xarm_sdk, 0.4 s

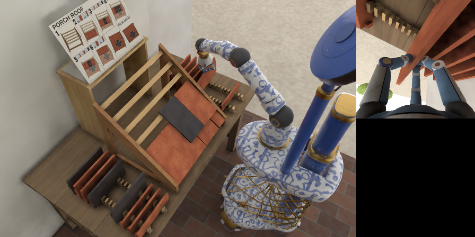R 603 -286 874, -1 -34 -94, 100 -1 0, 4, tips 0 -15 146, 3 6 145, -7 6 143. Base. Camera -30 1040 2173, 34 -53 -78, -85 -53 -1
arm.set_servo_cartesian([602.8, -285.5, 873.7, -179.7, 19.8, 89.3])
arm.set_gripper_position(25)
arm.move_thumb(0.0, -15.0, 145.6)
arm.move_index(2.6, 5.5, 144.8)
arm.move_middle(-7.1, 5.7, 143.2)
base.move(0.0, 0.0, 0.0)

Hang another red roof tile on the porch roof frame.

arm.set_servo_cartesian([596.8, -277.5, 947.3, -179.7, 30.1, 90.8])
arm.set_gripper_position(181)
arm.move_thumb(0.0, 14.1, 125.9)
arm.move_index(-27.4, -15.5, 112.8)
arm.move_middle(20.7, -12.3, 117.7)
base.move(0.1, 0.0, 0.0)
